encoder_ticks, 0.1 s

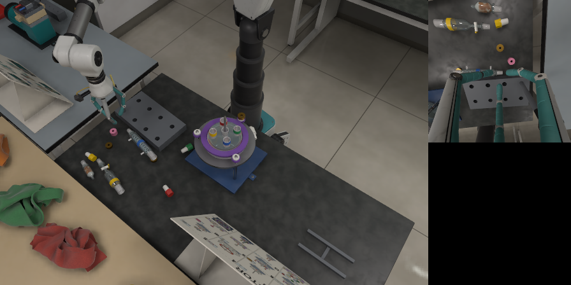R joints 77 29 -92 66 -97 78 -21, 613 -121 141, -2 0 -100, -51 -86 1, 36, tips 0 -24 200, 21 12 199, -21 12 200. Torso joints 444. Base. Camera 861 740 1130, -37 -43 -82, -74 67 -2
2927,2378,1000,2804,946,2940,1806,36,0,-24,200,21,12,199,-21,12,200,444,0,0,2048

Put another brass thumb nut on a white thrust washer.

2883,2293,998,2607,947,2880,1443,35,0,-24,200,20,11,199,-21,11,200,444,0,0,2048
